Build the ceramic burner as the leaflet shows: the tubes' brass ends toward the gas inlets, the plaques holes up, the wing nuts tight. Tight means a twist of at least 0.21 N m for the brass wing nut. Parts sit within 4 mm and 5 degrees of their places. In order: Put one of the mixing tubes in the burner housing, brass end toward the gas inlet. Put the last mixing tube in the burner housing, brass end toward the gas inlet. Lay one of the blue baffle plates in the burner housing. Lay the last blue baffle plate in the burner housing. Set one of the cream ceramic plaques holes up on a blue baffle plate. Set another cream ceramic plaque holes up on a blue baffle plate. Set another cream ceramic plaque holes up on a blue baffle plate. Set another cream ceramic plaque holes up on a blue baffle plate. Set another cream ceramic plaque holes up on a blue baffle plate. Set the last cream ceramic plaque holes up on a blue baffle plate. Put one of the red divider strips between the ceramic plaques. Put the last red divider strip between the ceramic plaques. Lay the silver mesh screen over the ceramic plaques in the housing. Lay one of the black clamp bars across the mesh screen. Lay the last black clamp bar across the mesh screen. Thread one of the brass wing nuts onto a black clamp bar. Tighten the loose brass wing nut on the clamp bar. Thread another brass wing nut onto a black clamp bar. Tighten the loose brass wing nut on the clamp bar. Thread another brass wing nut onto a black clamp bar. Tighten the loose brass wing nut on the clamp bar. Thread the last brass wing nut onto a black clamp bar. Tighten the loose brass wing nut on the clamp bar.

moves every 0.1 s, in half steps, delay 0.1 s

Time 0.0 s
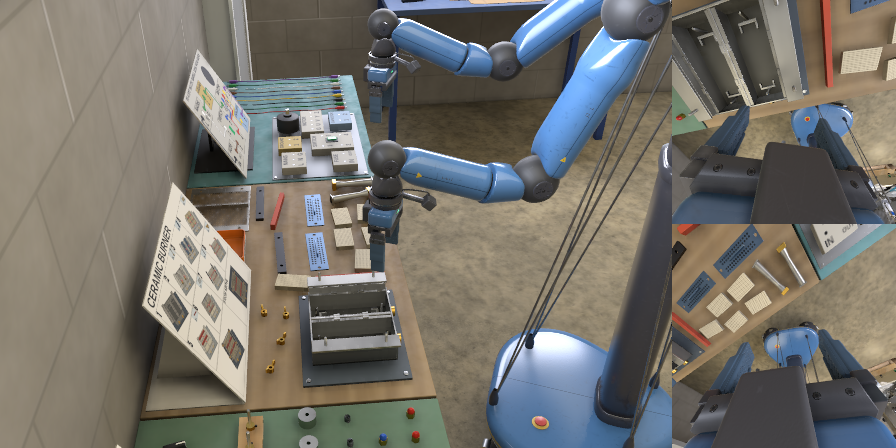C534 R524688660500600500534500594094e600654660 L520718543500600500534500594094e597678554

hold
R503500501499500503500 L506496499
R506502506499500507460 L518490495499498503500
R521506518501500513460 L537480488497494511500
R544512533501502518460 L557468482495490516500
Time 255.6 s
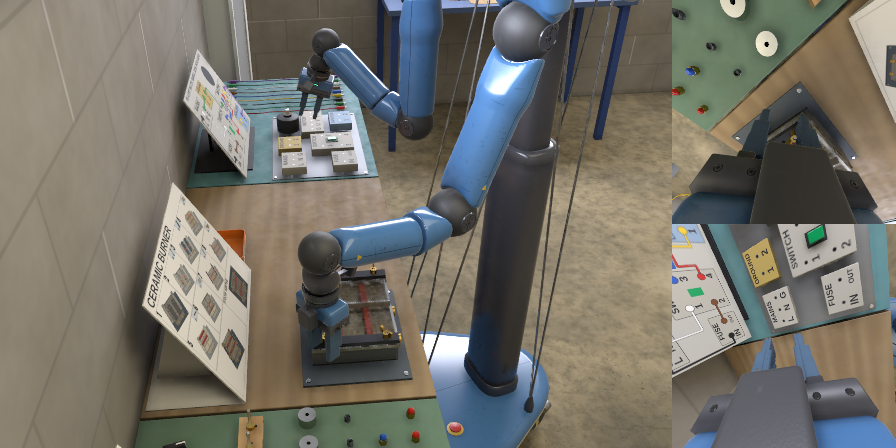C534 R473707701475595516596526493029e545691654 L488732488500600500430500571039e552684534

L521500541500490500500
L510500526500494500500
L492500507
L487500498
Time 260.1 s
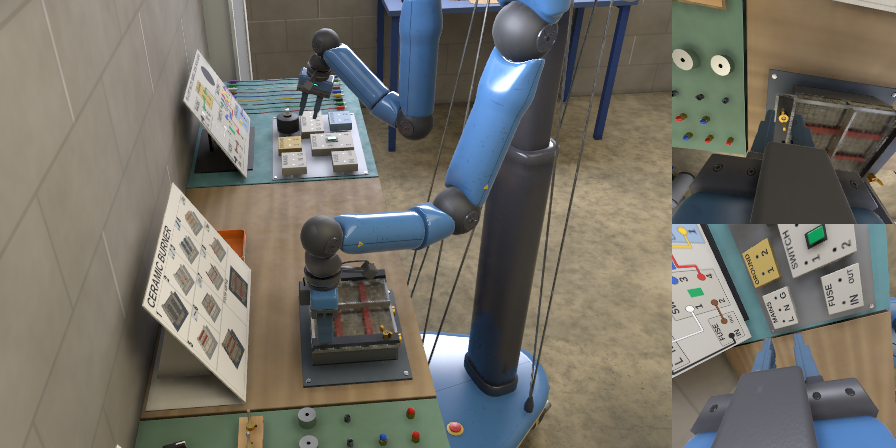C534 R473707702475595516596526493029e545691654 L489728495499600500496500600026e555686537

L542426509488500516500
L556426510484500520500
L564430512480500522500
L566432511480500522500
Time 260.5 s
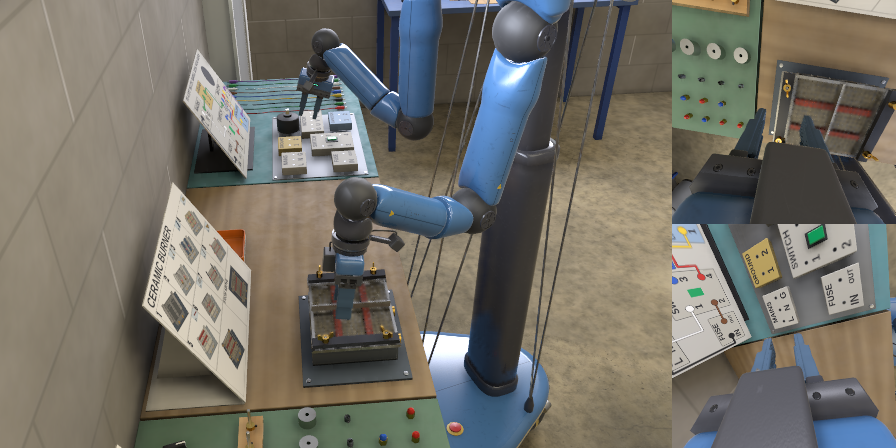C534 R473707702475595516596526493029e545691654 L498712497486598489495510599050e564689543

L561440512484500520500
L553450509486500517500
L538464506490498510500
L523478503494500506500
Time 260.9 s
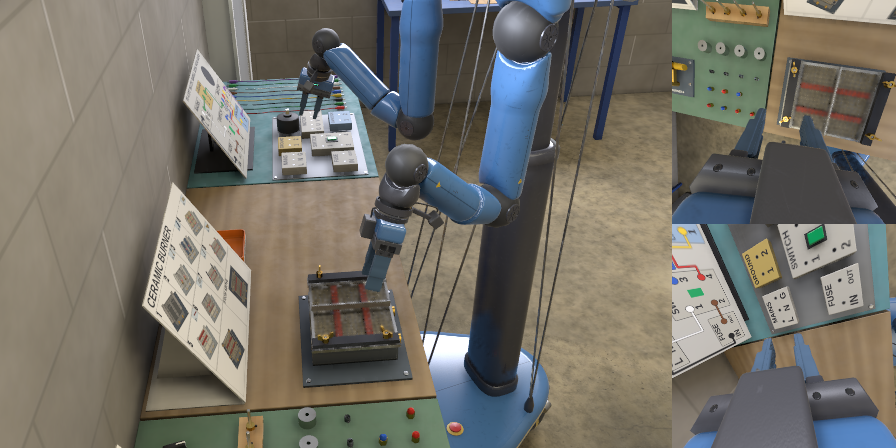C534 R473707702475595516596526493029e545691654 L511699499472593478493521597050e578691552

L510490501
hold
hold
hold
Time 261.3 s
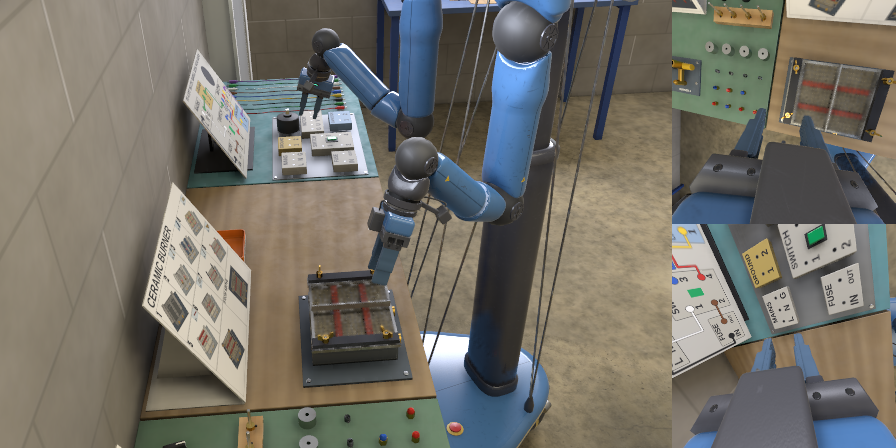C534 R473707702475595516596526493029e545691654 L513697500470592476493523597050e580691553

hold
hold
hold
hold
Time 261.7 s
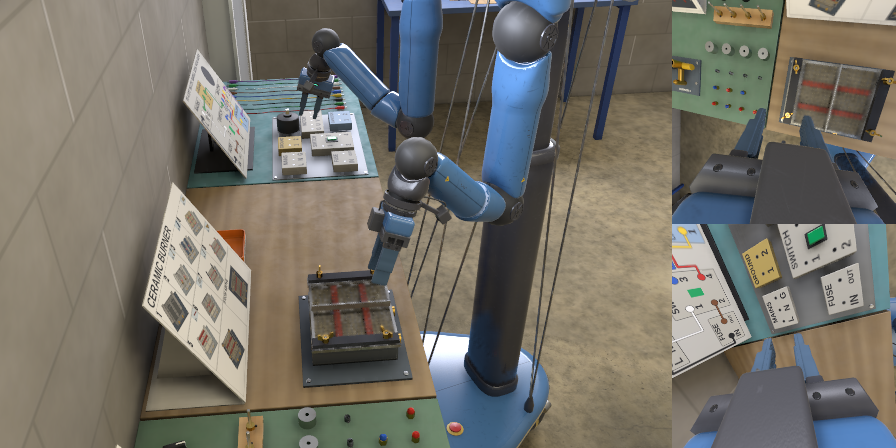C534 R473707702475595516596526493029e545691654 L513697500470593476493523597050e580691553

hold
hold
hold
hold
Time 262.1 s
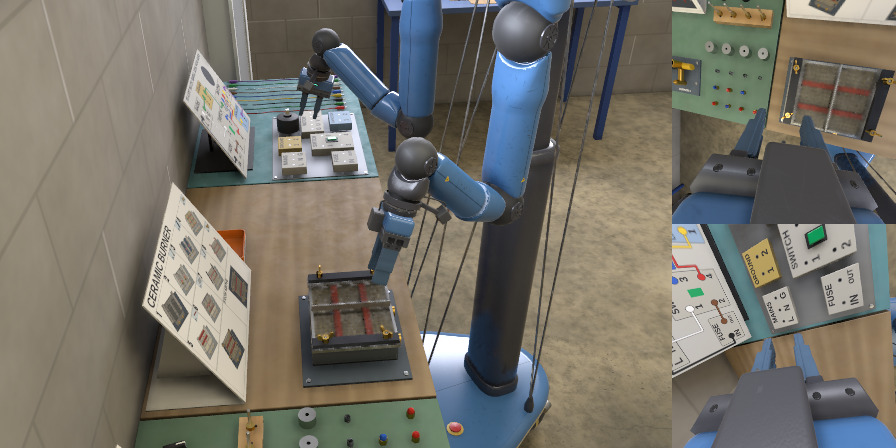C534 R473707702475595516596526493029e545691654 L513697500470593476493523597050e580691553

done
